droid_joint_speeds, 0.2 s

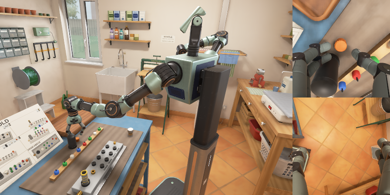R joints 1 119 137 -95 61 -58, 433 -368 364, 41 -15 -90, 32 -90 29, 126, tips 0 -75 146, 12 74 147, -12 74 147. L joints 36 33 51 27 -92 44, 545 534 64, 0 0 -100, -44 -90 0, 37, tips 0 28 146, 12 -27 147, -12 -26 147. Torso joints 828. Base. Camera -431 908 745, 62 -68 -39, -73 -69 3

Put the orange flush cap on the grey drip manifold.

[0.00, 0.00, 0.00, 0.00, 0.00, 0.00, 0.00, 0.000, 0.000, 0.000, 0.000, 0.000, 0.000, 0.000, 0.000, 0.000, 0.04, -0.08, -0.30, -0.07, 0.25, -0.08, 0.70, 0.000, 0.000, 0.000, 0.000, 0.000, 0.000, 0.000, 0.000, 0.000, 0.000, 0.000, 0.000, 0.00]
